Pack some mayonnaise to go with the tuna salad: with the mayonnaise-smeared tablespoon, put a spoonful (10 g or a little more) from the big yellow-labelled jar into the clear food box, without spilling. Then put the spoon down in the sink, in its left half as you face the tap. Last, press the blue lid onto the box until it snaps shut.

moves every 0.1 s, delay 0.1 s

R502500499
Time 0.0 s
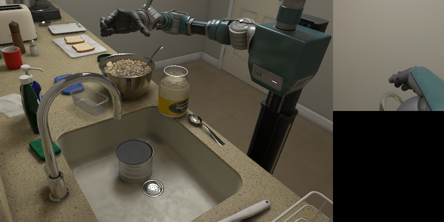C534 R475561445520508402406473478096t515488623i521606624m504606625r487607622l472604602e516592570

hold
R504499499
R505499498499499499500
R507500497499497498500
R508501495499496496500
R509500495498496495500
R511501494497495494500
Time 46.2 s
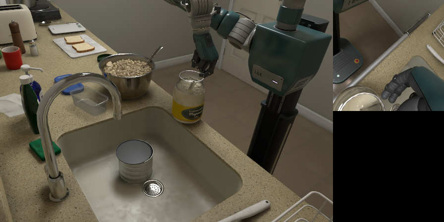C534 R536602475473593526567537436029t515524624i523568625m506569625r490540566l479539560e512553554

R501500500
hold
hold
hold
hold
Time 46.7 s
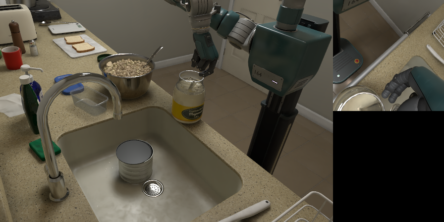C534 R536602475473593526567537436029t515524624i523569625m507569625r490540566l479539560e512553554

hold
hold
hold
hold
hold
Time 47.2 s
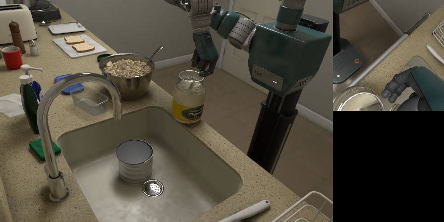C534 R536602475473593526567537436029t515524624i523569625m506569625r490540566l479539560e512553554

hold
hold
hold
hold
hold
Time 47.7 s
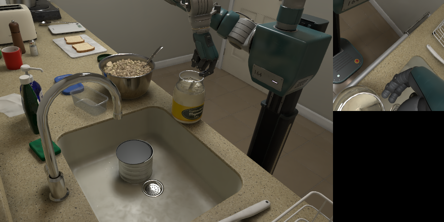C534 R536602475473593526567537436029t515524624i523569625m507569625r490540566l479539560e512553554

hold
hold
hold
hold
hold
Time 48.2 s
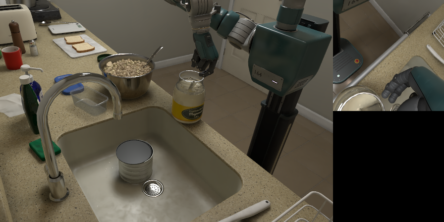C534 R536602475473593526567537436029t515524624i523569625m506569625r490540566l479539560e512553554

hold
hold
hold
hold
hold
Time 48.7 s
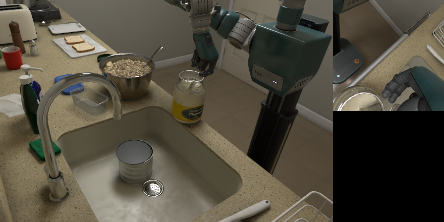C534 R536602475473593526567537436029t515524624i523569625m506569625r490540566l479539560e512553554

hold
hold
hold
hold
hold
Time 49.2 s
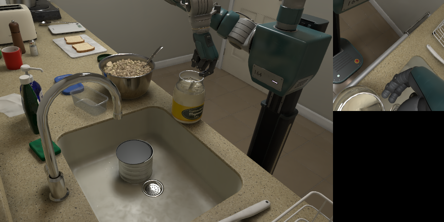C534 R536602475473593526567537436029t515524624i523569625m507569625r490540566l479539560e512553554

hold
hold
hold
hold
hold
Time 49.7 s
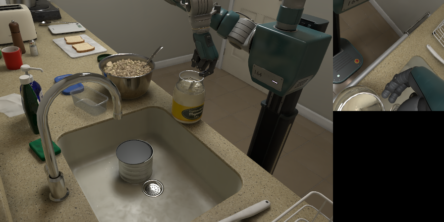C534 R536602475473593526567537436029t515524624i523569625m507569625r490540566l479539560e512553554

hold
hold
hold
hold
hold
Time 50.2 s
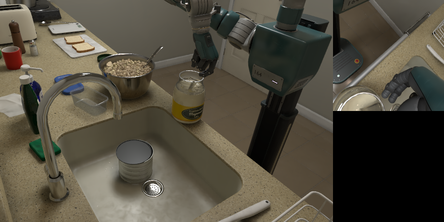C534 R536602475473593526567537436029t515524624i523569625m507569625r490540566l479539560e512553554

hold
hold
hold
hold
hold
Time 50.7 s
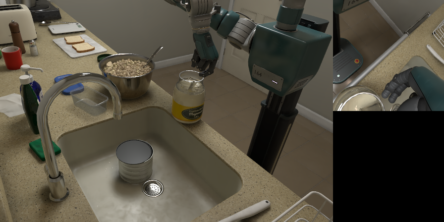C534 R536602475473593526567537436029t515524624i523569625m506569625r490540566l479539560e512553554

hold
hold
hold
hold
hold
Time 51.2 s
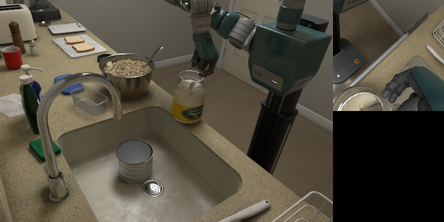C534 R536602475473593526567537436029t515524624i523569625m506569625r490540566l479539560e512553554

hold
hold
hold
hold
hold
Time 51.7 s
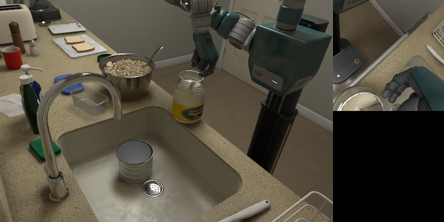C534 R536602475473593526567537436029t515524624i523569625m507569625r490540566l479539560e512553554

hold
hold
hold
hold
hold
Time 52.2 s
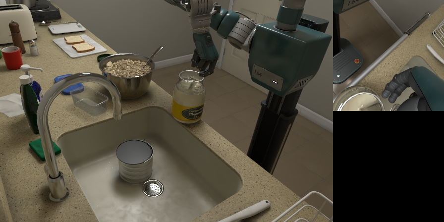C534 R536602475473593526567537436029t515524624i523569625m507569625r490540566l479539560e512553554

hold
hold
hold
hold
hold
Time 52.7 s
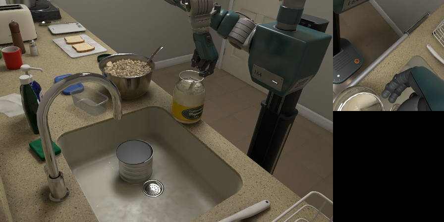C534 R536602475473593526567537436029t515524624i523569625m506569625r490540566l479539560e512553554

hold
hold
hold
hold
hold
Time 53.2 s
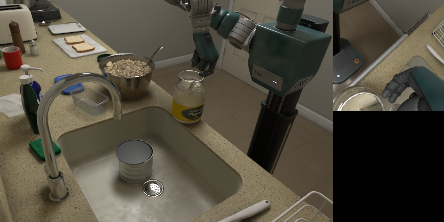C534 R536602475473593526567537436029t515524624i523569625m507569625r490540566l479539560e512553554

hold
hold
hold
hold
hold
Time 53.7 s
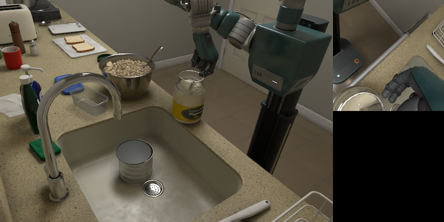C534 R536602475473593526567537436029t515524624i523569625m507569625r490540566l479539560e512553554

hold
hold
hold
hold
hold
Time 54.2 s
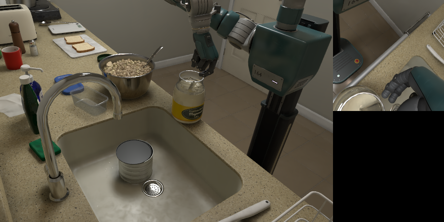C534 R536602475473593526567537436029t515524624i523569625m507569625r490540566l479539560e512553554

hold
hold
hold
hold
hold
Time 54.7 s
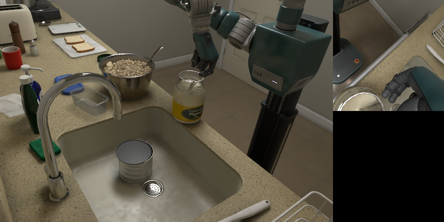C534 R536602475473593526567537436029t515524624i523569625m506569625r490540566l479539560e512553554

hold
hold
hold
hold
hold
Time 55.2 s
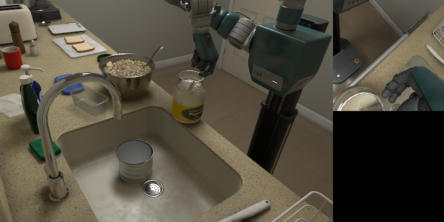C534 R536602475473593526567537436029t515524624i523569625m506569625r490540566l479539560e512553554

hold
hold
hold
hold
hold
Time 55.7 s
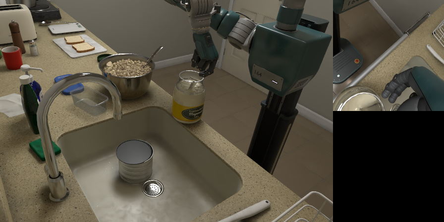C534 R536602475473593526567537436029t515524624i523569625m507569625r490540566l479539560e512553554

hold
R501500500498501499500t500497500i500504500m500504500
R500500500495502496500t500491500i500509500m500509500
R499499500491503493500t500486500i500514500m500514500
R497499500488504491500t500484500i500516500m500516500
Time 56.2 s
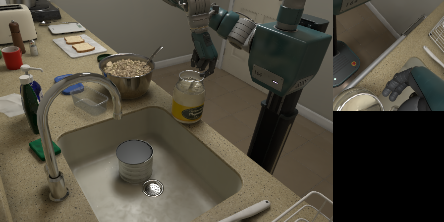C534 R535602475479596520567529432045t515517624i523577625m507577625r490540566l479539560e512557558

R497500501486504489500
R497500501486505488500
R497501500486505488500
R497501500485505488500
R496503500485505488500
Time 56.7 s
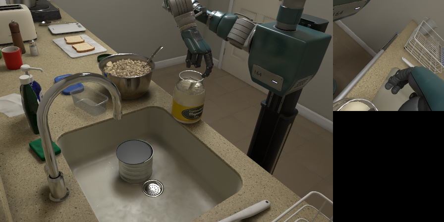C534 R533603474502600496564496423067t515506624i523588625m507588625r490540566l479539560e518570572

R495505500485505489500
R494509499486505489500
R495510499487504490500
R496509499490503492500
R498506499493502495500
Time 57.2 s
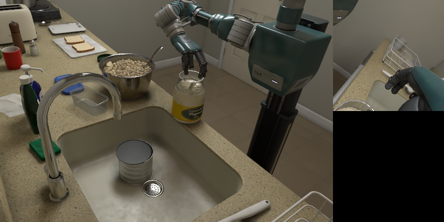C534 R530607473519594472554466423067t515506624i523588625m507588625r490540566l479539560e526579581

hold
R501501499499501499500
hold
hold
hold
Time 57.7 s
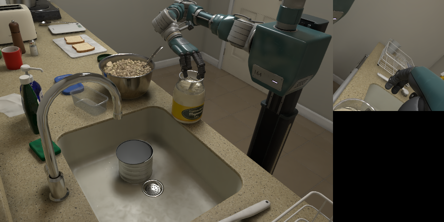C534 R530608473521592468552462423067t515506624i523588625m507588625r490540566l479539560e527580582

hold
hold
hold
hold
hold
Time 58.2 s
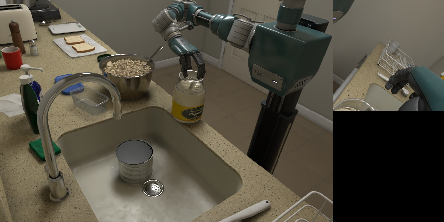C534 R530608473521593469552462423067t515506624i523588625m507588625r490540566l479539560e527580582

hold
hold
hold
hold
hold
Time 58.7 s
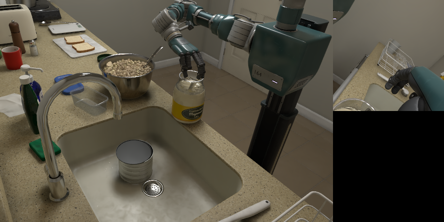C534 R530607473521593469552462423067t515506624i523588625m507588625r490540566l479539560e527580582

hold
hold
R502503498
R503507496
R504510495
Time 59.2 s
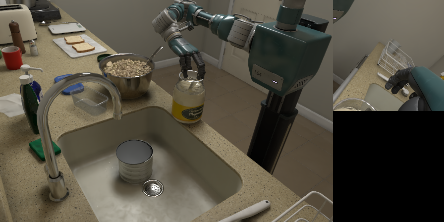C534 R530609472521593468552462423067t515506624i523588625m507588625r490540566l479539560e526580582

R504511495
R504511495
R504510495
R505509495
R505509496
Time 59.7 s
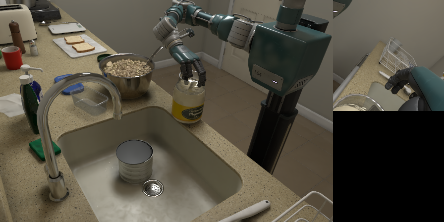C534 R532615470521593469552462423067t515506624i523588625m507588625r490540566l479539560e525580581

R505507497
R505504498
R506501500
R506499502
R506498503
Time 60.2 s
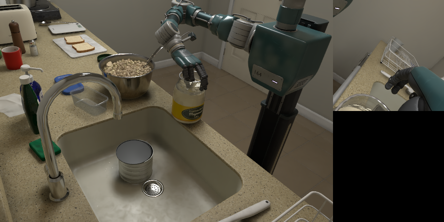C534 R534617470521593469552462423067t515506624i523588625m507588625r490540566l479539560e525581581

R506498504
R506498504
R505498503
R505499503
R505499504
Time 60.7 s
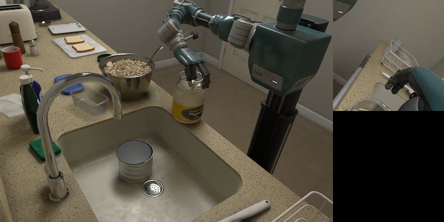C534 R536616472521593468552462423067t515506624i523588625m507588625r490540566l479539560e527581583

R505498505
R505498505
R504499504
R504499502
R503499501
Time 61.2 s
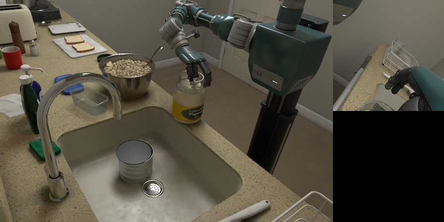C534 R537615474521593469552462423067t515506624i523588625m507588625r490540566l479539560e530582585

hold
hold
hold
hold
hold
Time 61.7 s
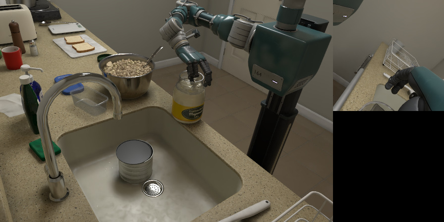C534 R537615474521593469552462423067t515506624i523588625m507588625r490540566l479539560e530582585

hold
hold
hold
hold
hold
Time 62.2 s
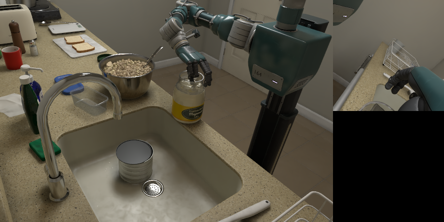C534 R537615474521593469552462423067t515506624i523588625m507588625r490540566l479539560e530582585

hold
hold
hold
hold
hold
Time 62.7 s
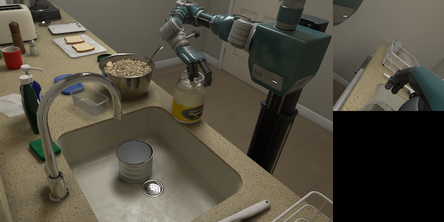C534 R537615474521593469552462423067t515506624i523588625m507588625r490540566l479539560e530582585

hold
hold
hold
hold
hold
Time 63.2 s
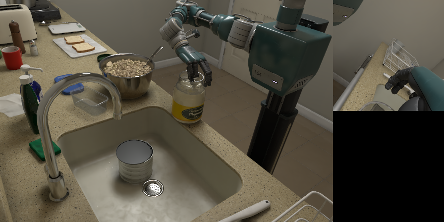C534 R537615474521593469552462423067t515506624i523588625m507588625r490540566l479539560e530582585

hold
hold
hold
hold
hold
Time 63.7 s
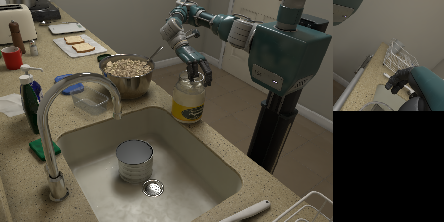C534 R537615474521593469552462423067t515506624i523588625m507588625r490540566l479539560e530582585

hold
hold
hold
hold
hold
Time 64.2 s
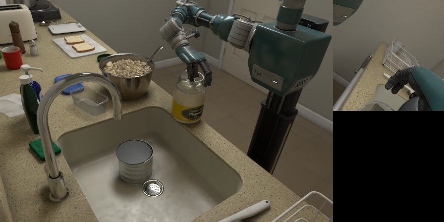C534 R537615474521593469552462423067t515506624i523588625m507588625r490540566l479539560e530582585

hold
hold
hold
hold
hold
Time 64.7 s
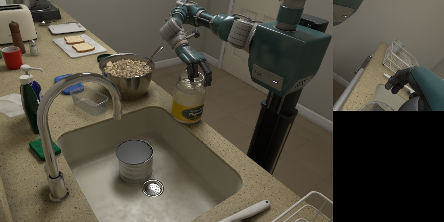C534 R537615474521593469552462423067t515506624i523588625m507588625r490540566l479539560e530582585

hold
hold
hold
hold
hold
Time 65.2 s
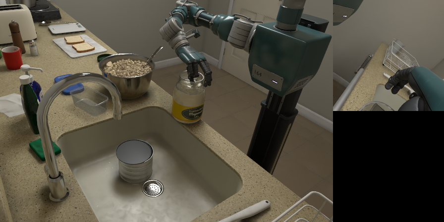C534 R537615474521593469552462423067t515506624i523588625m507588625r490540566l479539560e530582585

R500496501t500504500i500497500m500497500
R499492503t500509500i500491500m500492500
R498489504t500513500i500487500m500488500
R496487505t500512500i500488500m500488500
R496486505501500501500t500510500i500488500m500488500
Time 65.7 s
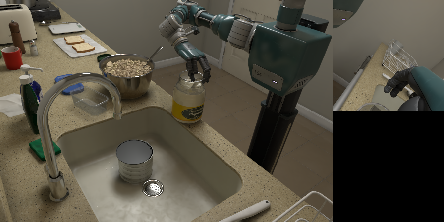C534 R536611476521593469552462423044t515517624i524576625m507577625r490540566l479539560e531582586

R497487505502501501500t500508500i500495500m500495500
R499491503506505502500t500502500i500496500m500495500
R500496502509509503500i501500500m499500500
R502499501511511504500t500503499i500497499m500497499r500500499l500500499
R502499501512512504500t500502500i500499500m500499500l501500500
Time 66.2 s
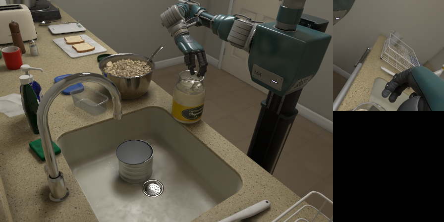C534 R534607478514596478544474414032t515523624i524570625m506570625r490540566l479539560e531582586

R502499500513512504500t500503500i499499500
R501500500513512504500t501506499i500498500m500497500r500500497l500500498
R501500500512512504500t500501500i500499500m500499500r499500500l499500500
R501500500512512505500t500499500i501500500m500500501l500500501
R502500500512512505500m500502501r500500502l500500501e491488490
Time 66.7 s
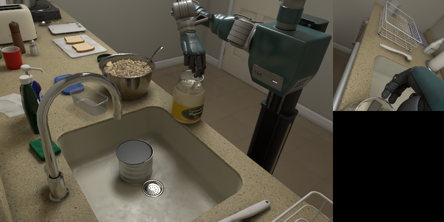C534 R534608479504600498525497403026t515527624i524568625m506568625r490540565l478539559e527578582

R501500500512512504500i500501500m500501500
R501500501510510503500
R502500500508507503500
R502499500505504502500
hold
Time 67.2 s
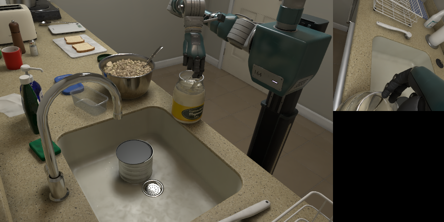C534 R533608480499599514509514401028t515525624i524569625m506569625r490540566l478539559e522572577

hold
hold
hold
hold
hold
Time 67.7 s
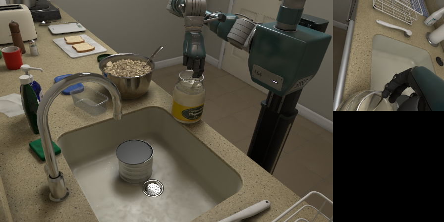C534 R533607480499599514509514401028t515525624i524569625m506569625r490540566l478539559e522572577

hold
hold
hold
hold
hold
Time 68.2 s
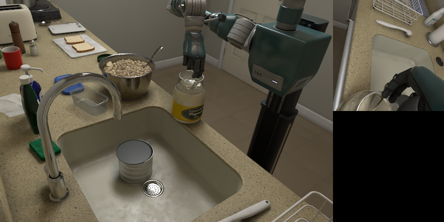C534 R533607480499599514509514401028t515525624i524569625m506569625r490540566l478539559e522572577

hold
hold
hold
hold
hold
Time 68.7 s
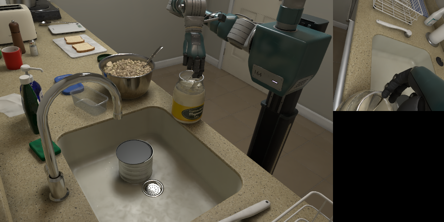C534 R533607480499599514509514401028t515525624i524569625m506569625r490540566l478539559e522572577

hold
hold
hold
hold
hold
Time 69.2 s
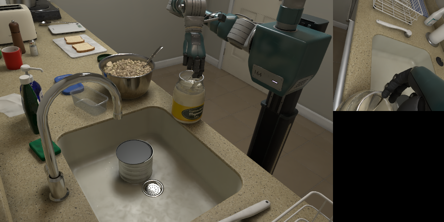C534 R533607480499599514509514401028t515525624i524569625m506569625r490540566l478539559e522572577

hold
hold
hold
hold
hold
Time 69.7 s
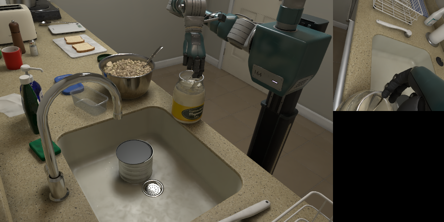C534 R533607480499599514509514401028t515525624i524569625m506569625r490540566l478539559e522572577

hold
hold
hold
hold
hold
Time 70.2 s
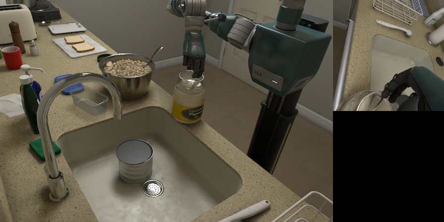C534 R533607480499599514509514401028t515525624i524569625m506569625r490540566l478539559e522572577

hold
hold
hold
hold
hold
